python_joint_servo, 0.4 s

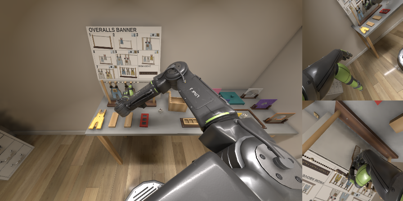R joints 94 19 -125 93 19 -89 -52, 631 -195 170, 81 -45 38, 36 -14 -92, 4, tips 17 33 107, 18 58 109, 6 45 62, -10 43 56, -22 42 50. L joints 137 107 -108 104 106 -89 -32, 328 483 239, 0 -1 -100, -81 58 -1, 96, tips 15 12 123, 21 -106 124, 4 -106 125, -13 -107 122, -28 -104 102. Torso joints 440. Base. Head -30 44. Camera 93 -38 563, 62 -36 -69, -49 -87 0
right.servo_j([1.635, 0.334, -2.180, 1.615, 0.339, -1.551, -0.915])
right.gripper.move(0.004)
right.move_thumb(0.017, 0.033, 0.107)
right.move_index(0.018, 0.058, 0.109)
right.move_middle(0.006, 0.045, 0.062)
right.move_ring(-0.010, 0.043, 0.056)
right.move_little(-0.022, 0.042, 0.050)
left.servo_j([2.389, 1.861, -1.878, 1.823, 1.851, -1.547, -0.553])
left.gripper.move(0.096)
left.move_thumb(0.015, 0.012, 0.123)
left.move_index(0.021, -0.106, 0.124)
left.move_middle(0.004, -0.106, 0.125)
left.move_ring(-0.013, -0.107, 0.122)
left.move_little(-0.028, -0.104, 0.102)
torso.move(0.440)
base.move(0.000, 0.000, 0.000)
head.move(-0.517, 0.767)

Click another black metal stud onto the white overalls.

right.gripper.move(0.005)
right.move_thumb(0.017, 0.031, 0.107)
right.move_index(0.018, 0.060, 0.109)
right.move_middle(0.006, 0.044, 0.063)
right.move_little(-0.021, 0.041, 0.051)
